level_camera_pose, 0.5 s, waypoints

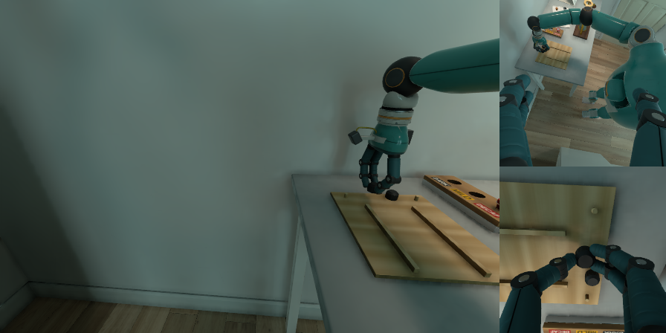R 299 237 424, 1 100 0, -1 1 100, 15, tips 0 -15 143, 12 17 146, -12 17 146. L -125 -330 164, 69 72 -6, 9 -17 -98, 126, tips 0 75 145, 12 -74 147, -12 -74 147. Base. Head -9 24. Camera 1052, 0 41 91, 100 0 0
R575559356501600500499501600015t500500500i500500500m500500500 L469418291569572494509483402126t500500500i500500500m500500500 B500500500 E500500

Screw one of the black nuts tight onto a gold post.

R569536353509600502476501597000t500524488i500480491m500479491
